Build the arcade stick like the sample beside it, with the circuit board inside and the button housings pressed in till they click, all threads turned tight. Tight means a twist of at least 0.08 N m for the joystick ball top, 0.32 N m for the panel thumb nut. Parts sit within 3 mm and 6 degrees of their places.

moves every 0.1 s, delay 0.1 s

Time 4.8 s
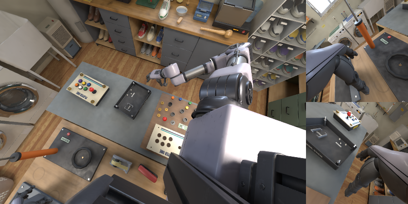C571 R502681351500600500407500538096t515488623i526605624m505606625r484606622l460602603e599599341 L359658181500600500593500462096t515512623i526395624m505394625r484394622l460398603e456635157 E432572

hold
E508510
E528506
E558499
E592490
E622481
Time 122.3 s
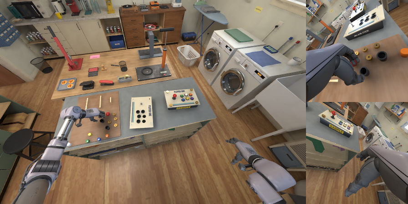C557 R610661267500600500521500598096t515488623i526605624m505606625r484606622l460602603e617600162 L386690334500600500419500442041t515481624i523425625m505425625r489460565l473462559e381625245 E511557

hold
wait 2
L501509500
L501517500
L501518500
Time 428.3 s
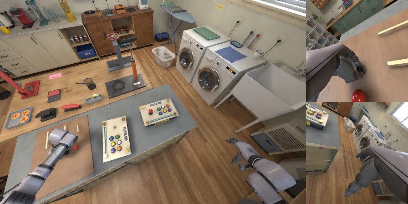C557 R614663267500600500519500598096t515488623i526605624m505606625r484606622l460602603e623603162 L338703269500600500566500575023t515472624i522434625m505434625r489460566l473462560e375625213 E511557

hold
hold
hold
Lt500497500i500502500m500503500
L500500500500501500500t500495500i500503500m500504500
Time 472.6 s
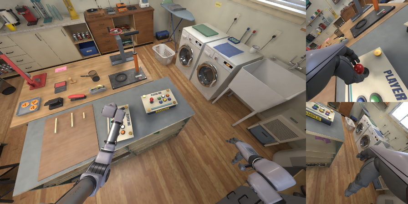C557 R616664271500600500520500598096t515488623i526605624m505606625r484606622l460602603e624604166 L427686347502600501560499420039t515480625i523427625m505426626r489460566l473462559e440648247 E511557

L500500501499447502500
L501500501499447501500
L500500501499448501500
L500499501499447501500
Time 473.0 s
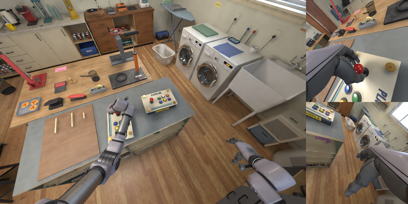C557 R616664271500600500520500598096t515488623i526605624m505606625r484606622l460602603e624604166 L427686347501600501597499474039t515480625i523427625m505426626r489460566l473462559e448643258 E511557

L500499500498449501500
L500500500498452500500
L500500500499460500500
L499499499499478500500
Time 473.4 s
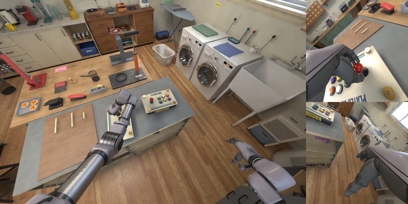C557 R616664271500600500520500598096t515488623i526605624m505606625r484606622l460602603e624604166 L427686347500600501589499546039t515480625i523427625m505426626r489460566l473462559e451626278 E511557

hold
hold
hold
L501499501500502500500t500497500i500502500m500504500
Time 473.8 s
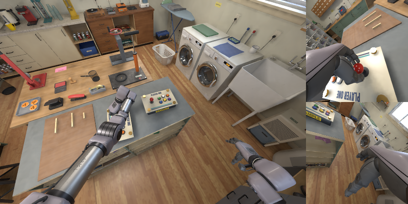C557 R616664271500600500520500598096t515488623i526605624m505606625r484606622l460602603e624604166 L426686347500600500578500563039t515480625i523427625m505426626r489460566l473462559e451618284 E511557

L501499500500504501500t500494500i500504500m500506500
L501500500500504500500i500504500
L500501500500507500500t500495500i500504500m500506500
L500500501500524500500t499500500i500499500m500501500
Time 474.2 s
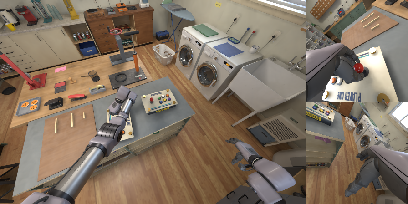C557 R616664271500600500520500598096t515488623i526605624m505606625r484606622l460602603e624604166 L427686347500600500581500559030t515476625i523430625m505431626r489460566l473462559e451621282 E511557

L501501500500541500500t500492498i500503499m500504498r500500499l500500499
L501501498500551500500t501485496i499507499m500507497r500500497l500500497
L500500500501552500500t502480494i499511498m500510496
L500500500501553500500r500500497
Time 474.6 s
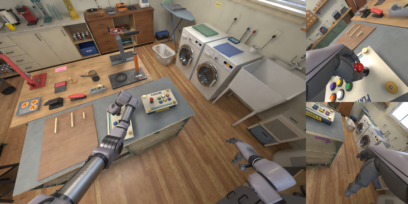C557 R616664271500600500520500598096t515488623i526605624m505606625r484606622l460602603e624604166 L427686347500600499599500515028t515473624i523430625m505432625r489460565l473462558e451634269 E511557

L500500500501552500500i499511497m500511496r500500497l500500498
L500499500501553501500l500500498
L500499500500552501500r500500497l500500498
L500499501500552500500m500510497r500499497l500499498
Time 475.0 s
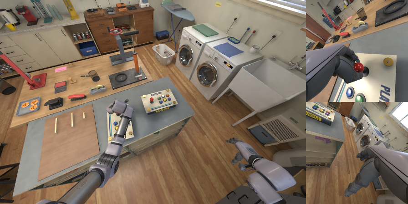C557 R616664271500600500519500598096t515488623i526605624m505606625r484606622l460602603e624604166 L427686347500600500581500442026t515473624i522430625m505433625r489460561l473462555e444647251 E511557

L500499501500553500500
L500499501500552500500t502480494m500509497r500499497l500499498
L500499501500552500500
L500499501500552499500
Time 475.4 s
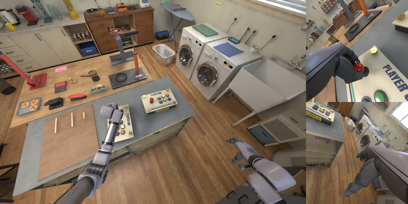C557 R616664271500600500519500598096t515488623i526605624m505606625r484606622l460602603e624604166 L427686347499600499519500402026t515474624i522431625m505434625r488459558l473461553e430649243 E511557

L500499501500552499500r500499499l500499498
L500499501500552499500
L500499500499552499500
L500499500499552499500
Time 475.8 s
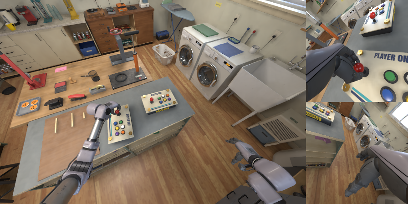C557 R616664271500600500519500598096t515488623i526605624m505606625r484606622l460602603e624604166 L427686347499600500447500415026t514473624i522431625m505433625r488458556l472460551e414644247 E511557

L500499501499552500500
L501499500499552500500
L501499500499550500500
L501499500499541499500
